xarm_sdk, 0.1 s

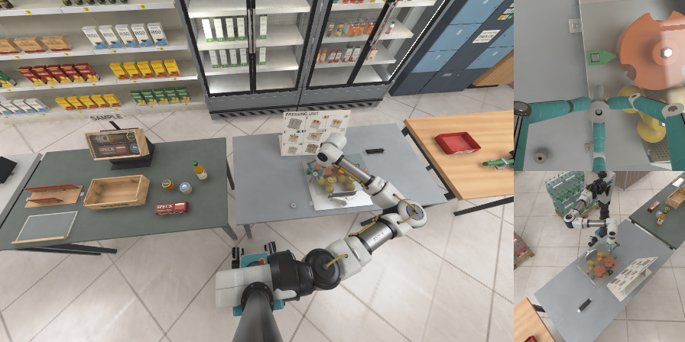R 497 -418 115, 0 0 -100, -59 -81 0, 23, tips 0 -18 199, 14 9 199, -17 9 199. Base. Camera 67 -19 1013, 48 -6 -87, -12 -99 -1
arm.set_servo_cartesian([497.1, -418.1, 114.5, -179.9, -0.1, -36.1])
arm.set_gripper_position(112)
arm.move_thumb(0.0, -17.6, 198.8)
arm.move_index(14.5, 9.0, 198.6)
arm.move_middle(-16.8, 9.2, 199.3)
base.move(0.0, 0.0, 0.0)

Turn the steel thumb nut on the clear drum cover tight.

arm.set_servo_cartesian([497.6, -418.0, 115.0, -179.9, 0.0, -37.0])
arm.set_gripper_position(51)
arm.move_thumb(0.0, -18.5, 198.8)
arm.move_index(14.5, 9.5, 198.7)
arm.move_middle(-17.3, 8.8, 199.3)
base.move(-0.1, 0.0, 0.0)
